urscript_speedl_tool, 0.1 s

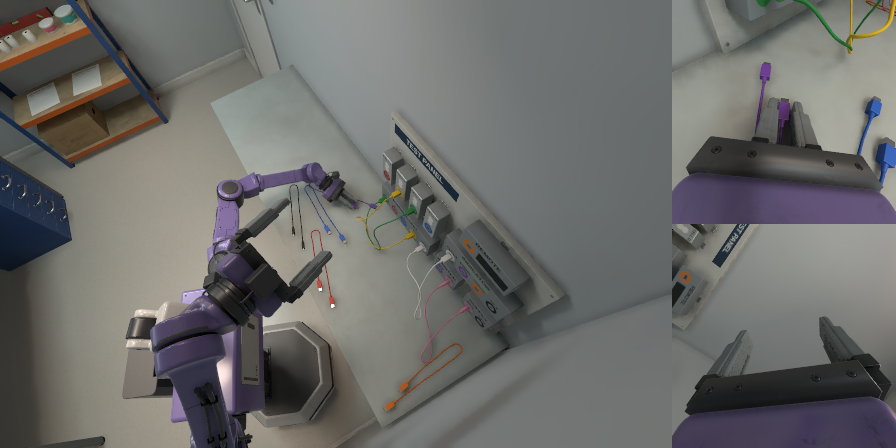R -104 450 215, 62 16 77, -50 -68 54, 94. L -74 1216 705, 74 50 -45, -52 0 -85, 20. Base. Camera 1235, -10 89 45, 99 12 0

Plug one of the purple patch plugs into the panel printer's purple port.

speedl(in_tool([0.000, 0.000, 0.000, 0.00, 0.00, 0.00]), a=5) # right
rq_move(0) # right
speedl(in_tool([0.000, 0.000, 0.000, 0.00, 0.00, 0.00]), a=5) # left
rq_move(254) # left
set_base([0.000, 0.000, 0.00])
